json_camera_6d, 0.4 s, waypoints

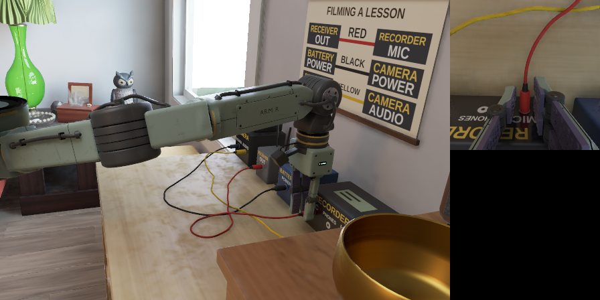R 170 124 808, -2 93 36, -36 -34 87, 22. Base. Camera 1241, 5 -94 -35
{"arm": {"position": [0.170, 0.124, 0.808], "rotation": [-0.932, 0.111, -0.345, -0.362, -0.343, 0.867], "gripper": 0.022}, "base": [0.000, 0.000, 0.000]}

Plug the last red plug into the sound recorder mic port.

{"arm": {"position": [0.166, 0.120, 0.805], "rotation": [-0.932, 0.110, -0.346, -0.362, -0.343, 0.867], "gripper": 0.022}, "base": [0.000, 0.000, 0.000]}
